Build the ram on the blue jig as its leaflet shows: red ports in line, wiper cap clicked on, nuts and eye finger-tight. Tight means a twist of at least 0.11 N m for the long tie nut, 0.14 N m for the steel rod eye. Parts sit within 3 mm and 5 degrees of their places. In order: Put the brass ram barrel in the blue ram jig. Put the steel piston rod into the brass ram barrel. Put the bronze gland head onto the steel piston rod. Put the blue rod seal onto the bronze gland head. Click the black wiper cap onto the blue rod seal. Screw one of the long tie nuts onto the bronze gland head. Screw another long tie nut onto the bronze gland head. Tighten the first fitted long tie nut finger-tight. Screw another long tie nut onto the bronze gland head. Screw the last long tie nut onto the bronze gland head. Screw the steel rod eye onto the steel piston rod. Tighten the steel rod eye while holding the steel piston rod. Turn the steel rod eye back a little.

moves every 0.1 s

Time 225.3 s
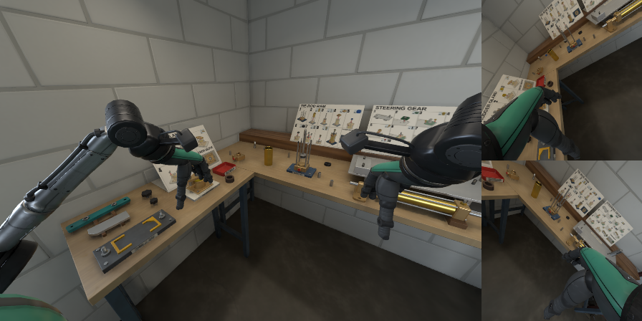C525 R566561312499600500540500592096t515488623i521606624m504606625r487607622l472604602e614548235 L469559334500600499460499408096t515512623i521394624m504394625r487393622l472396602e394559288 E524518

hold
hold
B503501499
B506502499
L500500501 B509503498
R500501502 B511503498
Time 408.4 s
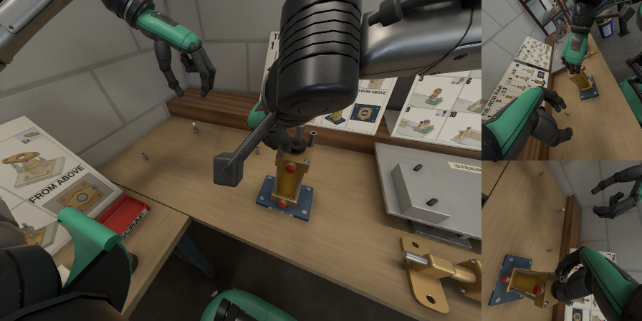C544 R518552311545586524443508582010t515534625i524560625m506559626r490540566l478539559e591499252 L472532339500600500400500506040t515480625i523426625m506425626r490459566l478461560e394520292 E524536

Rt502522491i498488496m499491494r500500497l501500497
Rm499490495
R500500500500506500500r500500497l501500497
R499499502500518500500t502520492i498489496m500490495r500500497
R498499503500529500500t502520492m500489495r500500497l500501498e469488513
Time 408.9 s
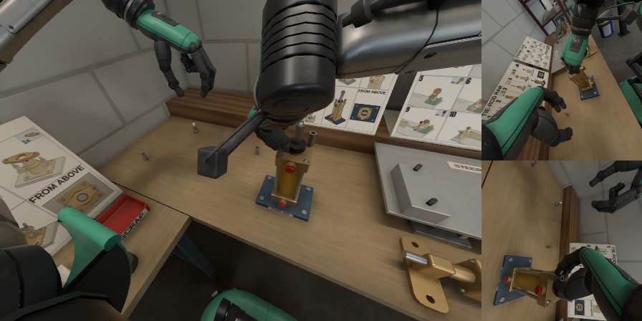C544 R518552311548586516457508590006t514537624i525558625m506558625r490540561l479539555e588498254 L472532339500600500400500507040t515480625i523426625m506425626r490459566l478461560e394520292 E524536

R498499504500537500500t503521491r500500497l500500498
R499499504500541500500t505525489i497489496m500488494r500500497l500500498
R500499504500543500500t507528487i496488495m500487493l500501498e457495515
R501499504500542500500t509529486r500501498e459498513
R500499503500540499500m498488494l500501499e464502511
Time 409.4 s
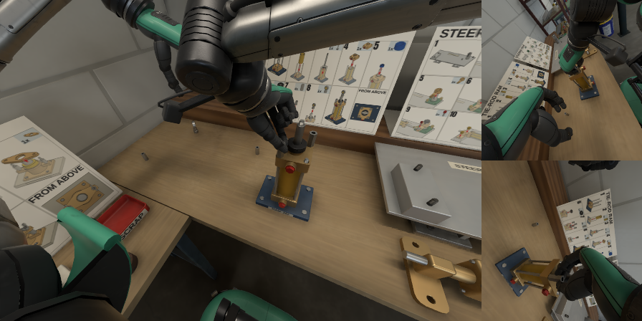C544 R518552311546587481526507596006t509536624i523556624m508557624r490540558l479541552e568495261 L472532339500600500400500507040t515480625i523426625m506425626r490459566l478461560e394520292 E524536

R500499502499530499500i498488496l500501499
R500498500499516499500t513530486i498489496r499501499
hold
Rt514531486r500501499
hold
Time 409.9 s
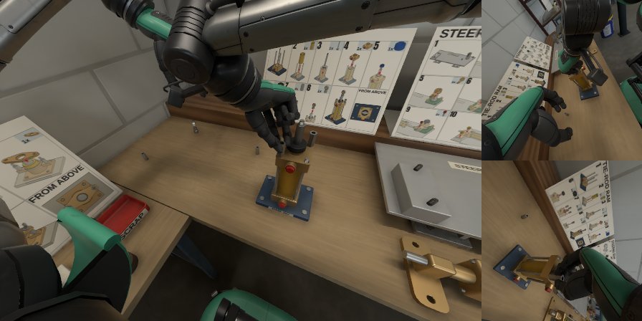C544 R518552311542586471545508589005t515538623i524557625m505558625r490542556l478541551e562496264 L472532339500600500400500507040t515480625i523426625m506425626r490459566l478461560e394520292 E524536

Rt503515495i498494498m501492497
Rt498499500i500499500m500499500
Rt498498500i500501500m500500499r499500500
Rt499498500i500502500m499501499
Rt499498500i500502500m500501499
Rt499498500i500503500m500502500
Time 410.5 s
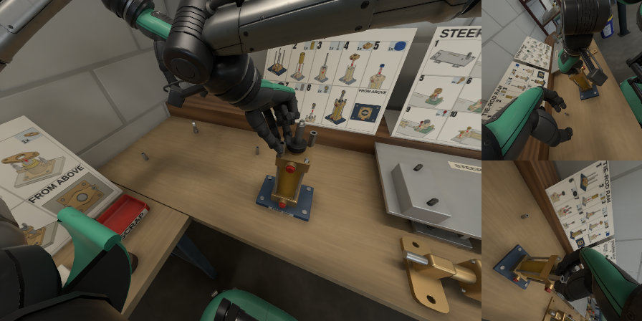C544 R518552311542586471545508589011t514534624i525559625m505561625r490542556l478541551e561496264 L472532339500600500400500507040t515480625i523426625m506425626r490459566l478461560e394520292 E524536

Rt500495500i500506500m500504500r500500503l500500502
R500500500t501496500i499506500m501504500r500499504l500499503
Rm501502500r501497504
Ri499501500r500499505l501498505
Rt501500500i500499500r500500504
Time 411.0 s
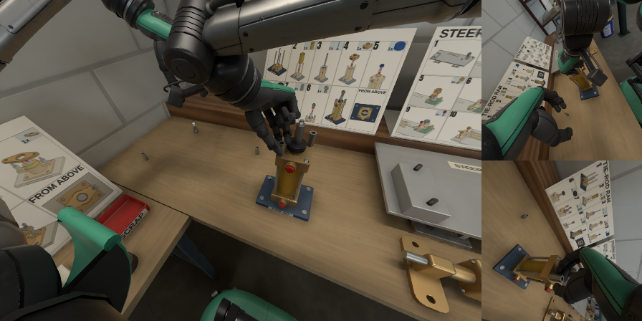C544 R518552311542586471545508589020t514529624i524565625m506564625r490539562l478540555e561496264 L472532339500600500400500506040t515480625i523426625m506425626r490459566l478461560e394520292 E524536

Rr500501503l500500503
Rr500500502l500500502
Rr500500502
hold
R500500499500493500500m501500500
R499500498500481500500
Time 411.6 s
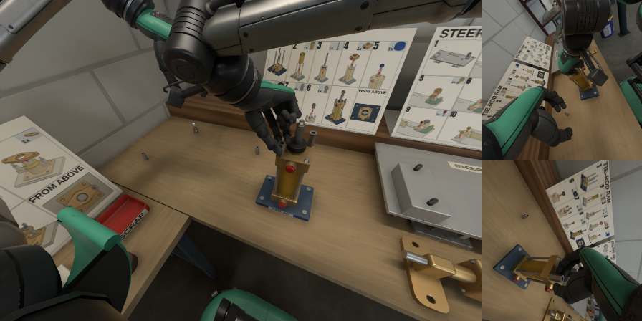C544 R518552311543586472543508590020t515529624i524564625m506564625r490540566l478539559e562496263 L472532339500600500400500507040t515480625i523426625m506425626r490459566l478461560e394520292 E524536

R500499497501468500500
R500499495501459500500e537493485
R501499495500454500500
R501500495500453500500
R502500495500453501500
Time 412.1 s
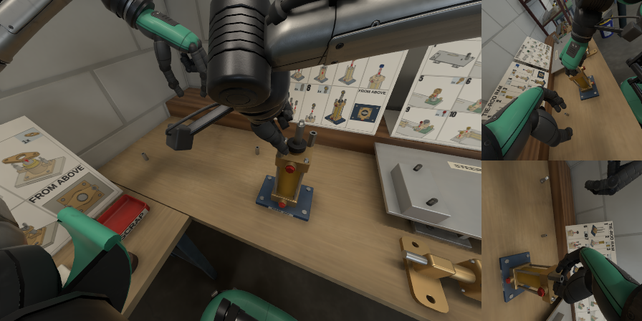C544 R518552311551586507475508596019t515529624i524564625m507564625r490540566l478539559e580496257 L472532339500600500400500507040t515480625i523426625m506425626r490459566l478461560e394520292 E524536

R503500496500453500500e550518478
R504500496500452500500e549522475
R504501497500452500500e545527475
R504500498500458501500t500504500i500496500m500496500e536528479
R503500499499467501500e524524486
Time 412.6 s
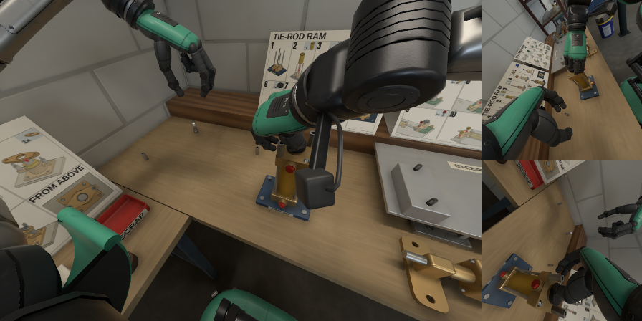C544 R518552310533586540416508553019t515530624i524564625m507564625r490540566l478539559e603507246 L472532339500600500400500507040t515480625i523426625m506425626r490459566l478461560e394520292 E524536

R502499500499478501500t500504500i500496500m500496500
R501501500499488500500t500503500i500496500m500495500
Rt500503500i500501500
Rt500499500i499500500m499500500
Rt501509497i499495498m499497498r500500498l500500499
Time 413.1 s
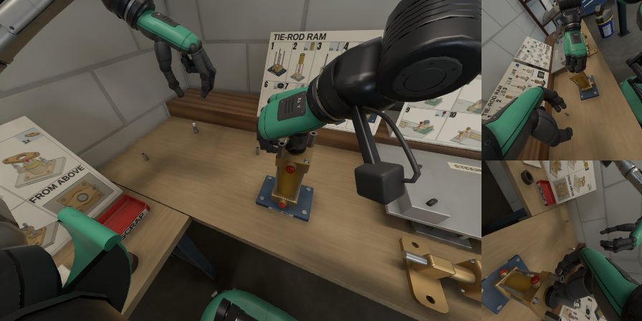C544 R518552310521586547404508528011t515534624i524561625m507559626r490540566l478539559e606511243 L472532339500600500400500507040t515480625i523426625m506425626r490459566l478461560e394520292 E524536

Rt502517494i498491497m499493496r500500497l501500497
R500500500500507500500t502519493i498490497m500491496r500500497
R498499500500518500500i498490497m500491496r500500497l501501497
R497499501500529500500i499489496r500500497e481477510
R496499502500537500500t503518493r500500497l500500498
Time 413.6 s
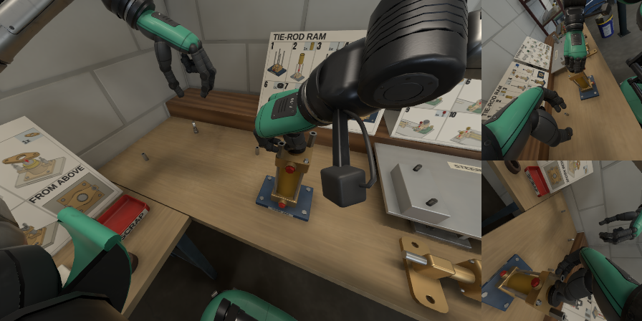C544 R518552310530586540413508548007t513536623i524559625m506558625r490540562l479540555e602507246 L472532339500600500400500507040t515480625i523426625m506425626r490459566l478461560e394520292 E524536

R496499502501541500500t505521491i498489496m499490495r500500497l500500498
R497499503501542500500i498491497l500500498
R498499503500542500500r500501497l500501498e458479519
R499499504500540500500t505521492i498493498m499488495l500501498
R499499503501531500500
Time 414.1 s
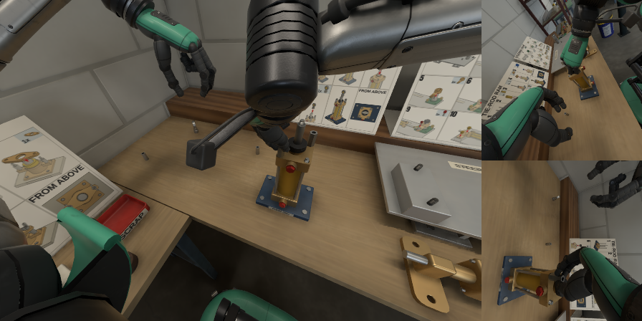C544 R518552311549586510466508594006t513536623i524556624m506559625r490541557l478541552e583496255 L472532339500600500400500506040t515480625i523426625m506425626r490459566l478461560e394520292 E524536

R500499502501516500500r500501499l500501499
hold
Rt509522491i498495498r500502499
R501498500500500499500
hold
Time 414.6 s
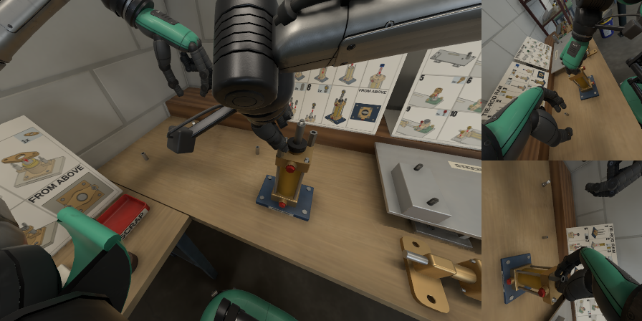C544 R517552311550586504480507598005t512536623i524555624m505558625r490542556l478542551e579495257 L472532339500600500400500507040t515480625i523426625m506425626r490459566l478461560e394520292 E524536

hold
Rt505511496i499497499m500494497
Rt499500500i500499500m500499500
Rt500499500i500501500m500501500
Rt500499500i500502500m500501500
Rt500499500i500503500m500502499
R502500500t500498499i500504500m500502499
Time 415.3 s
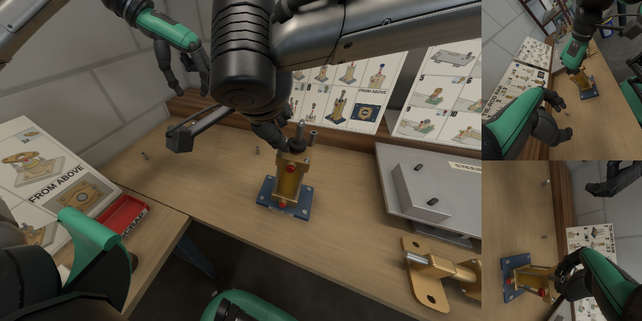C544 R517552311551586504480507598010t511534624i524557624m505561626r490543556l478542551e579495257 L472532339500600500400500507040t515480625i523426625m506425626r490459566l478461560e394520292 E524536

Rt500496499i500505500m500503499
Rt500497500m500502500
Ri499502500
Rt501499501r500499502l500499501
Rt502500501i500501501r500498504l500498504
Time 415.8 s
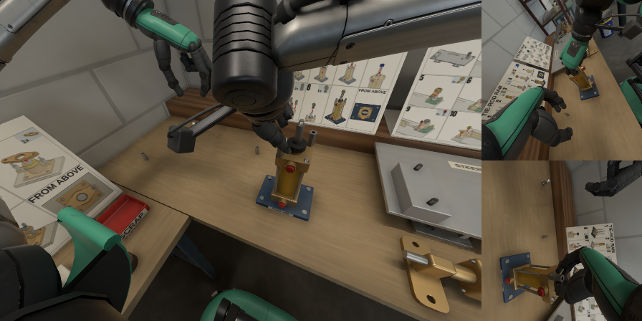C544 R518552311551586504480507598018t511530624i523562624m505564625r490542556l478541551e579495257 L472532339500600500400500506040t515480625i523426625m506425626r490459566l478461560e394520292 E524536

Rt503500500i500501501m501501500r500499503l500499503
Rt503500500i500501500r500499506l501499505
Ri500501500
Rr500499504l501499504
R500499500500494500500l500500502
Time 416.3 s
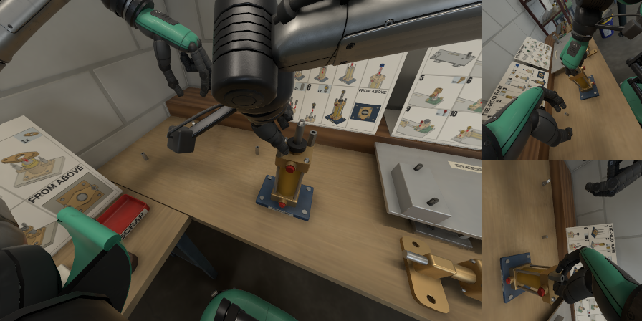C544 R518552311551586504479507598019t515530624i524564625m506565625r491540564l479539558e579495257 L472532339500600500400500507040t515480625i523426625m506425626r490459566l478461560e394520292 E524536

R501499499500484500500r500500502l500500502
R501500497500478500500t500504500i500496500m500496500
R502500497500478500500e523505489
R501500498500484500500i500496500m500495500
R500500499500491500500t500503500i500501500m500495500
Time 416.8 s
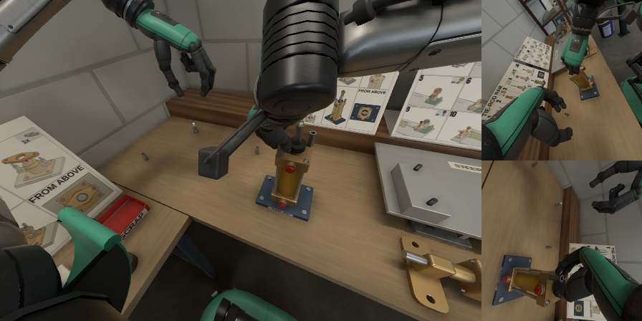C544 R518552311547586520450508586012t515534624i524561625m506560625r491540566l479539560e588497253 L472532339500600500400500507040t515480625i523426625m506425626r490459566l478461560e394520292 E524536

Rm500495500
Rt500503501m500501500
Rt501504499i500497500m500498499
Rt501513495i499492498m499493496r499500498l500500498
R500499500500507501500t502519492i498490497m499489495r500500497l501500497
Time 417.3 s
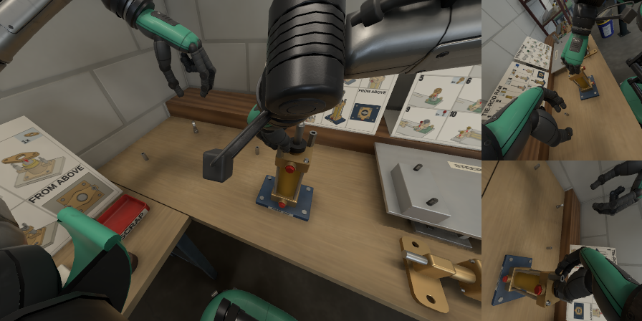C544 R518552311547586520449508586008t515536624i524560625m506559625r490540565l479539559e589498253 L472532339500600500400500507040t515480625i523426625m506425626r490459566l478461560e394520292 E524536

R499499502500519501500t501514495i499493498m500491496r500500497
R498499503500532500500i499492497m500491496r500500497l501500497
R498499504500541499500t502515494r500500497e456490517
R499499504500545500500t503518493i498491497m499491496r500500497l500500498e453492516
R499499504500546500500t505521492i498491497m500491496r500500497l500500498e455498515
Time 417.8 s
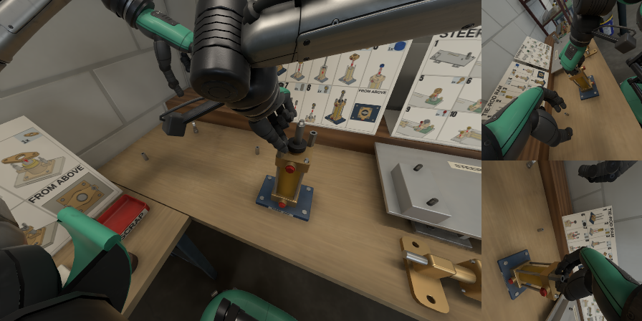C544 R518552311549587489509508599006t512536624i524558624m506557624r490540560l479539555e573495259 L472532339500600500400500506040t515480625i523426625m506425626r490459566l478461560e394520292 E524536

R500498504500546500500t507522491m500491496l500500498e458503514
R500499504499544499500t508523491r500501498l500501498e462508513
R500498503499534499500t510523491m499490495l500501498
R500498501500518499500
Rt508519492i498496499r499501499l500501499
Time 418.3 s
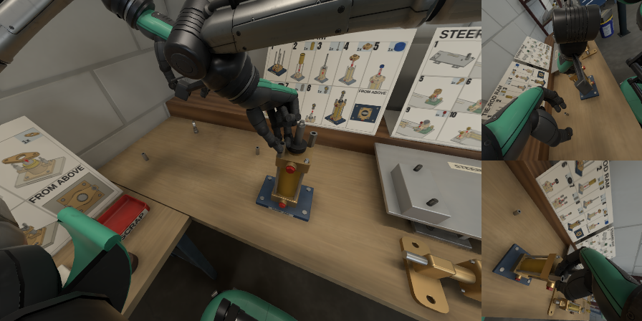C544 R518552312537586465559507580006t513536624i524556624m507559625r491541558l479540552e558498265 L472532339500600500400500507040t515480625i523426625m506425626r490459566l478461560e394520292 E524536

Rt508521491i498495498m499487494
Rt508522491i498494498l500501499
Rr500501499
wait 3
Rt504511496i499497499m499493497
Rt499500500i500499500m500499500
Rt500499500i500501500m500501500
Rt500499500i500502500m500502500
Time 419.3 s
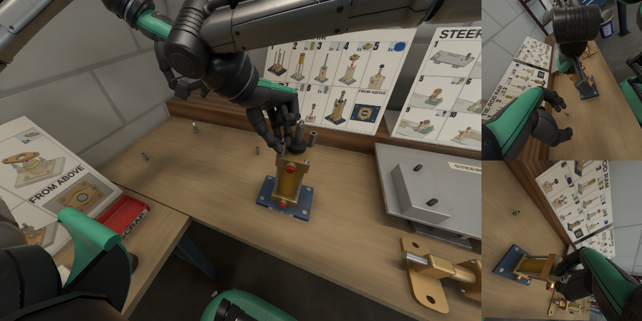C544 R518552312537586465559507580009t513534624i524557624m506560626r490542556l478542551e558498265 L472532339500600500400500507040t515480625i523426625m506425626r490459566l478461560e394520292 E524536

R501499499t501499500i500503500m500502500
Rt501498500i500503500m500503500
Rt500497499i500504500m500504499
Ri500504500m500503500
Rt500499500i500502500
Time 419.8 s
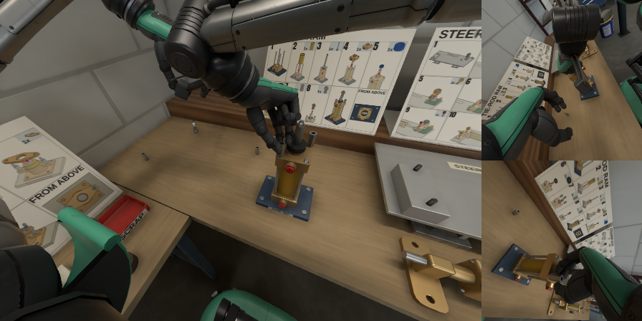C544 R518552312537586465559507580017t514531623i525563624m506564625r490542556l478542551e558497265 L472532339500600500400500507040t515480625i523426625m506425626r490459566l478461560e394520292 E524536

Ri500499500m501502500
Ri500498500m501502500
hold
Ri500499500m500502501
hold
hold
Rm500501501
hold
R500501500
hold
Rm500502501
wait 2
Rm500502502
hold
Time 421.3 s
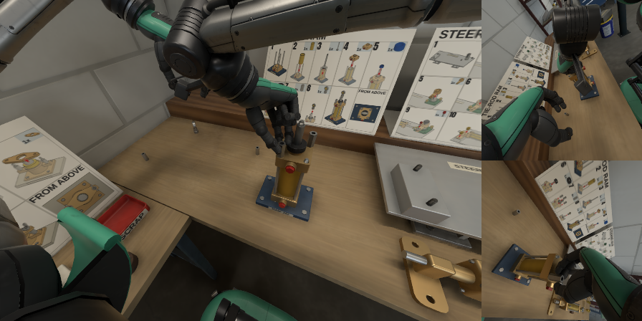C544 R518552312537586465559507580016t514531624i525561624m507564625r490542556l478542551e558497265 L472532339500600500400500507040t515480625i523426625m506425626r490459566l478461560e394520292 E524536

R500501499500494500500
R500501498500483500500m500503501
R500501497500471501500
R500501496500463501500m500504501e530492489
R500500496500458500500e536493486
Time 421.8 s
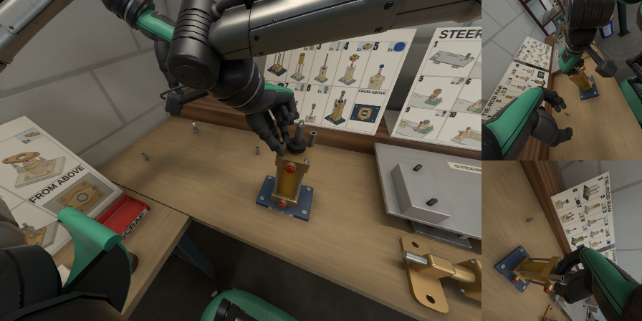C544 R518552311547586480528508596016t514531624i525561624m506563625r490542556l478542551e566495262 L472532339500600500400500507040t515480625i523426625m506425626r490459566l478461560e394520292 E524536

R500500496500457500500m501505501e540498485
R501500496500457500500e544503484
R502500496500457500500t500499500i500501500m500500499r500498502l500499501e547508482
R502499496500462500500t501503501i499498501m499493499r500498510l501497509e542511483
R502500497500470500500i499498501e533512486
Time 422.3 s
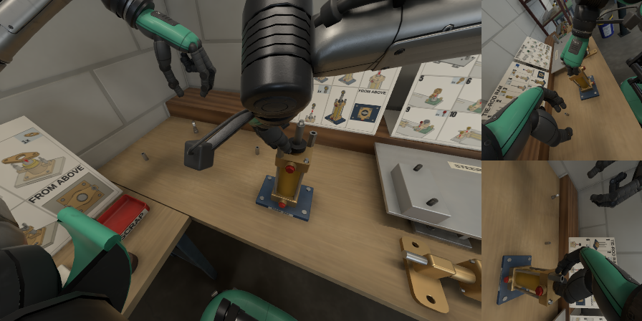C544 R518552311549586516456508589017t514531624i524561625m506565626r490540560l478540554e586497254 L472532339500600500400500507040t515480625i523426625m506425626r490459566l478461560e394520292 E524536

R501500498500480501500t501504501i499502501m500494500
R501500499500490501500t501506500m500494500
R501500500t501506500m500494500
R500500500500499500500t501507498i500496499m500496498
R500500500t502519492i499489496m499491494r500500498l500501498
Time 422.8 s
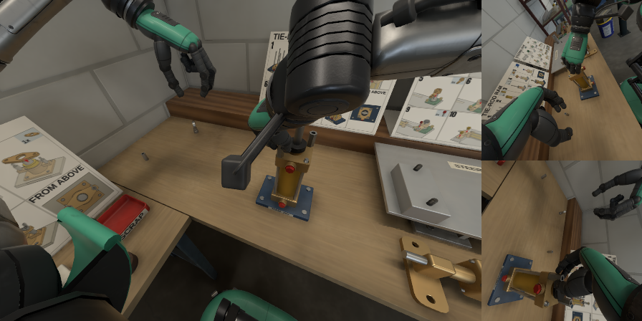C544 R518552311544586525440508579010t515536625i524562626m506559627r490540566l479539560e592500251 L472532339500600500400500506040t515480625i523426625m506425626r490459566l478461560e394520292 E524536

Rt503531485i498484494m499485491r500500497l501500497
R500499501500507500500t503531485m499484492r500500497l501500497
R498499502500518500500t502525489i498489497m500488494r500500497l501500497
R497499503500530500500t502523490r500500497
R498499504500537500500t503526488i497488496m500489494r500500497l500500498e460487516
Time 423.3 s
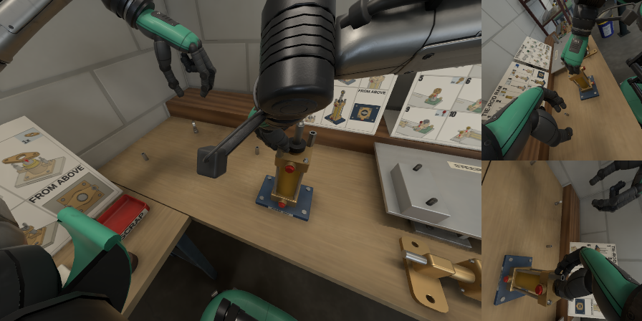C544 R518552311548586515458508591005t514538624i525559625m506557625r490540561l479539555e586498255 L472532339500600500400500507040t515480625i523426625m506425626r490459566l478461560e394520292 E524536

R498499504500541500500t504530485i497487495m499487493r500500497l500500498e455488516
R499499505500543500500t507533483i496486494m499485492l500501498e456493515
R500498504500542500500t509534483r500501497l500501498e458499515
R500498504500540499500i497488495m498486493e462503513
R500498502500531499500t511533483l500501499e470503510
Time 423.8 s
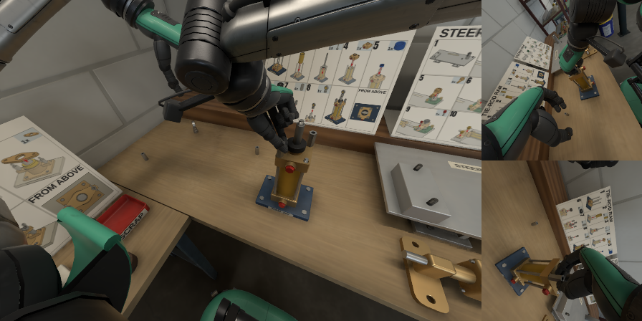C544 R518552311546587480528508596005t509537624i524557624m508557624r490541557l479540552e566495262 L472532339500600500400500507040t515480625i523426625m506425626r490459566l478461560e394520292 E524536

R499498501500517499500
Rt514534483r499501499l500501499
hold
hold
Rt508518494i498493498m500495497
Rt499500500i500499500m500501500
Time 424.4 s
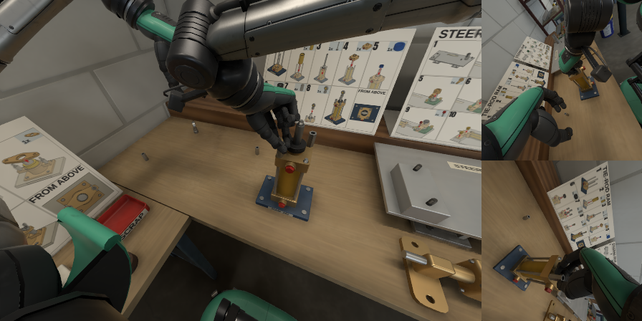C544 R518553311543587474542507591004t509537624i525557624m505555624r490542556l478541551e563496263 L472532339500600500400500507040t515480625i523426625m506425626r490459566l478461560e394520292 E524536

Rt500499500i500501500m500501500
Rt500499500i500502500m500501500
Rt501499499i500503500m500501499
Rt501499499i500503500m500502499
Rt504494500i500507501m501506500r501499504l500499503
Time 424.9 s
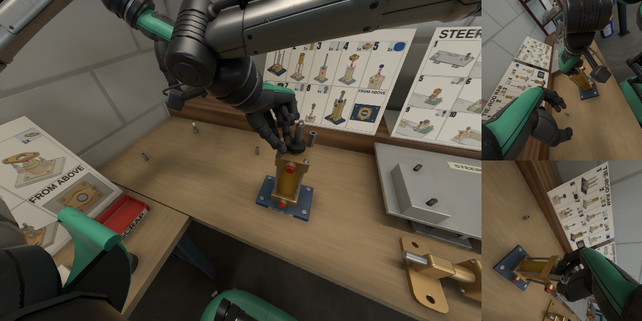C544 R518552311543586473542507591012t508534623i525561624m505560624r490542556l478541551e562496263 L472532339500600500400500507040t515480625i523426625m506425626r490459566l478461560e394520292 E524536

Rt506493500i499506501m501507500
Rt506495501i499503501m501505501l501498504
Rt503499501i499499501m501501501r500500505l501499504
Rl501499504
Rr499500504l500500504
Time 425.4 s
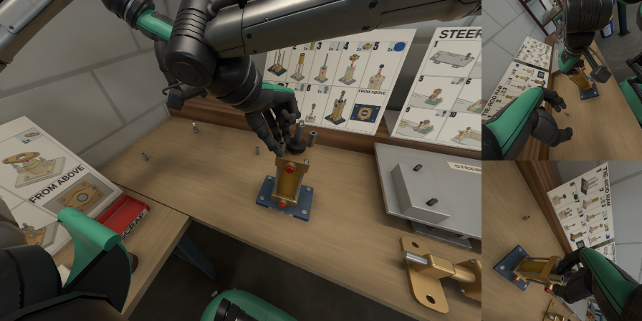C544 R518552312543586473542507591021t515528625i524565626m506564625r490540564l479539558e562496263 L472532339500600500400500507040t515480625i523426625m506425626r490459566l478461560e394520292 E524536

Rt500501500l500500502
Rr500500502
hold
R500500499500494500500
R500500498500482500500
R500500497500469500500
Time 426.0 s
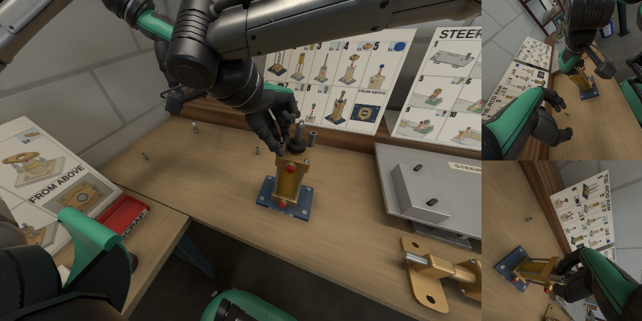C544 R518552311546586478532507594020t515529625i524565626m506564625r490540566l479539559e565495262 L472532339500600500400500507040t515480625i523426625m506425626r490459566l478461560e394520292 E524536

R501500495500460500500
R501500495500456500500e543499483
R502500495500454500500
R501499496500459500500t500506500i500493500m500495500
R502499497500468500500
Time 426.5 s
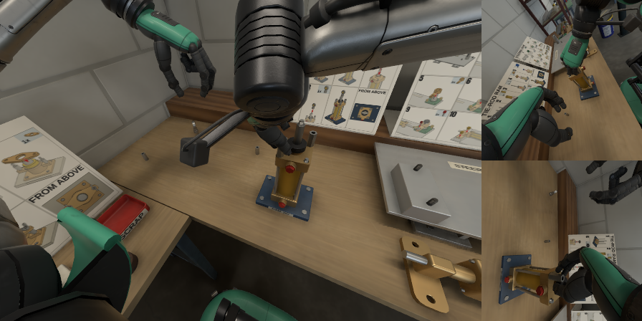C544 R518552311549586514460508591017t515530625i524563626m506563625r490540566l479539559e585497255 L472532339500600500400500506040t515480625i523426625m506425626r490459566l478461560e394520292 E524536

R501500498500479501500t500506500i500493500m500495500
R501500499500489501500t500506500i499498499m500494500
Rt500502499i499495498m500499499
Rt502513495i498490497m500494497r500500498l500500499
Rt503522490i498486495m499490494r500500497l501500497
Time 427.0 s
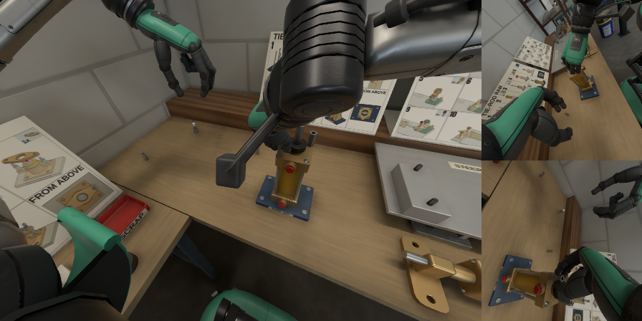C544 R518552311545586524442507581009t515535625i524559626m506559626r490540566l479539559e592500252 L472532339500600500400500506040t515480625i523426625m506425626r490459566l478461560e394520292 E524536

Rt503522491r500500497
R500500500500506500500m499490495r500500497l501501497
R499500501500518500500t502521492r500500497e480490508
R499500502499529500500r500500497l500500498
R499499503499537500500i496488496r500500497l500500498
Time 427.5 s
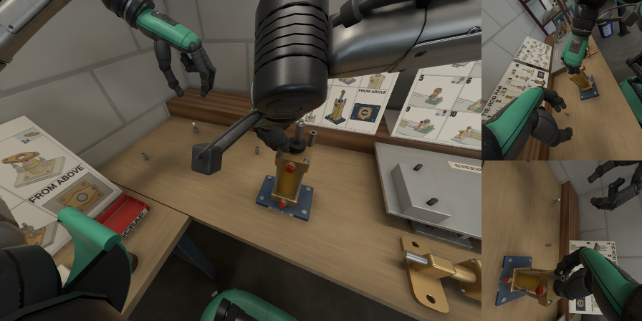C544 R518552311548587513462507592005t514537624i525557625m505558625r490540561l479540555e585497255 L472532339500600500400500507040t515480625i523426625m506425626r490459566l478461560e394520292 E524536

R499499504500541499500t504523490i496487495m500489495l500500498e456491517
R500499504500542499500t507527488i496486495m500488494r500501497l500501498e457494515
R502499504500542499500t509530486i496487495m500487493l500501498e460498513
R502499504500540499500t511530486e464503512
R501499502500531499500t512530486r499501499l500501499e472504509
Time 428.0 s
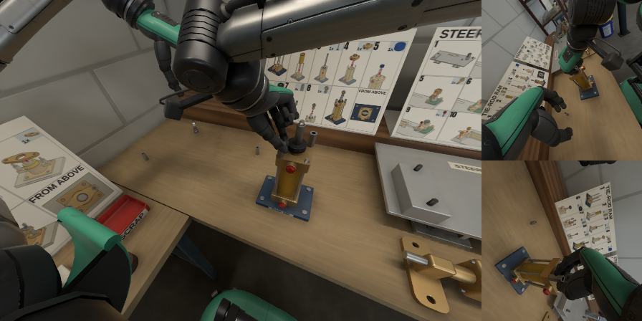C544 R518552311545586478532508594005t509536624i525555625m507557624r491541557l479541552e565495262 L472532339500600500400500507040t515480625i523426625m506425626r490459566l478461560e394520292 E524536

R501499500500516499500t513531486
hold
Rt515531486r500501499
hold
Rt508517495i498494498m499493497
Rt499500500i500499500m500499500r500499500
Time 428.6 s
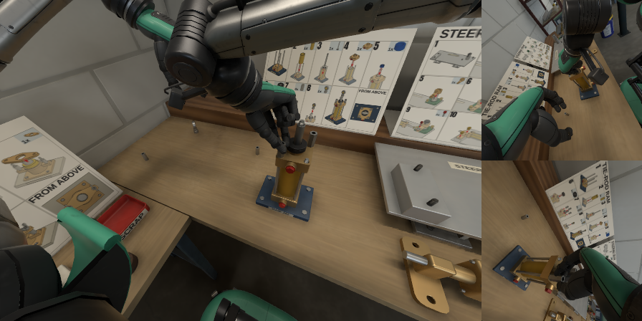C544 R518552311542586472545507589006t508535624i525555625m507559624r490542556l478542551e562496263 L472532339500600500400500507040t515480625i523426625m506425626r490459566l478461560e394520292 E524536

R500499499499500500500t500499500i500501500m500501500
Rt500499500i500502500m500501500
Rt501499499i500502499m500501499
Rt500498500i500503500m500502500
Rt503494500i500507500m500506500r500499502l500499503
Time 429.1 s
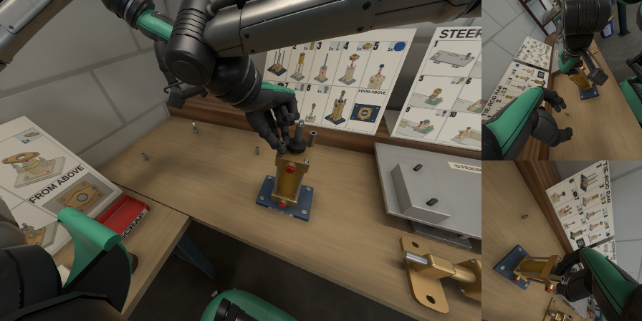C544 R518552311542586472545508589013t508532624i525559625m508562624r490541556l478542551e562496263 L472532339500600500400500507040t515480625i523426625m506425626r490459566l478461560e394520292 E524536

Rt505496500i499508500m499507500r500499506
Rt505498500i498505500m499507501r500499505l501497504
Rt504500500i499501500m499506501l501499504
R501500500m499505501r500500502l500500503
Ri500499500m499505502r500500502l500500503
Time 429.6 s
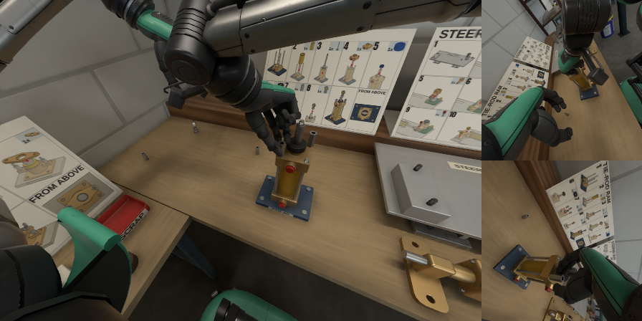C544 R518552311542586472545508589022t514529624i524565625m506567624r490540563l478539558e562496264 L472532339500600500400500507040t515480625i523426625m506425626r490459566l478461560e394520292 E524536

Rr500500502
Rr500500502
Rm500505502r500500502l500500501
R501496500m500505502
R502487500m500505503
R502479500499495504500i500501500m501501501
R504474500498485510500t501504499i500498499m501496498e525487486
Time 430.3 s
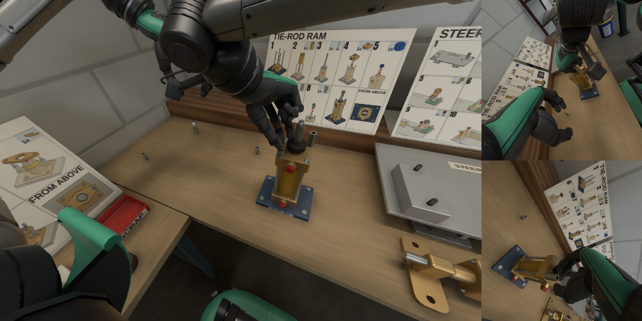C544 R518547311541587472543509590024t515529624i524565625m506571627r490540566l478539559e563495262 L472532339500600500400500507040t515480625i523426625m506425626r490459566l478461560e394520292 E524536

R507474501496476515500t500499500i500501500m500494498e538486480
R512476502496473517500m500496500e546495480
R516481504496473518500e549509484
R519485506496473518500e549524489
R522488507495473517500
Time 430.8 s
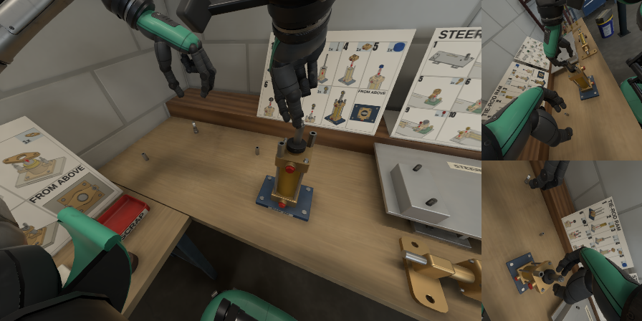C544 R523537313525595481495521598022t515528624i524565625m506565626r490540566l478539559e585496254 L472532339500600500400500507040t515480625i523426625m506425626r490459566l478461560e394520292 E524536

R525491508495474517500
R525495508496474517500
R523501508496473518500
R519507507495473517500
R515512506495473517500
